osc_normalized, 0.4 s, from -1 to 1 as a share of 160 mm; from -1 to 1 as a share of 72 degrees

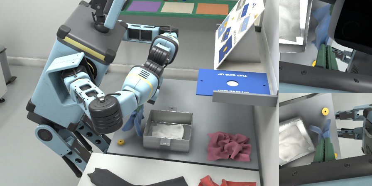R 298 -214 171, -32 14 -94, -94 7 34, 2. L 304 -131 170, -34 -10 -93, -94 5 34, 3. Base. Camera 498 -1455 1041, -13 84 -53, 99 13 -2

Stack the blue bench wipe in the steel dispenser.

[0.191, -0.007, -0.028, -0.001, -0.012, 0.005, 1.00, 0.185, -0.009, -0.028, -0.003, -0.009, 0.000, 0.90, 0.000, 0.000, 0.000]
